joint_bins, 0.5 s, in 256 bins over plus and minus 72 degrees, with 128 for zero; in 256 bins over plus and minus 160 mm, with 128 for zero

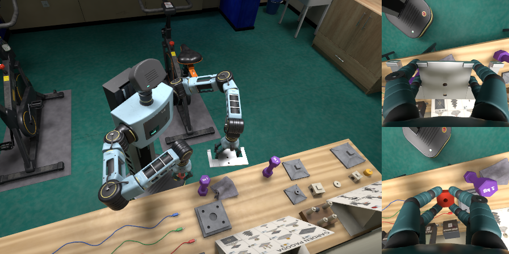R joints 100 47 -79 119 -75 103 -148, 383 -143 223, 0 0 -100, 74 67 0, 10, tips 19 -13 131, 19 14 131, -19 14 131, -19 -13 131. L joints 116 28 -104 88 -67 89 100, 492 94 224, 0 -1 -100, 74 67 -1, 90, tips 18 53 132, 19 -54 132, -19 -55 132, -19 55 132. Torso joints 640. Base. Camera 671 -539 1206, -34 52 -78, 81 58 4

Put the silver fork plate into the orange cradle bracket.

128 128 128 128 128 128 128 18 128 128 128 128 128 128 128 128 128 128 128 128 128 128 128 128 128 128 128 172 128 128 128 128 128 128 128 128 128 128 128 128 128 142 136 135
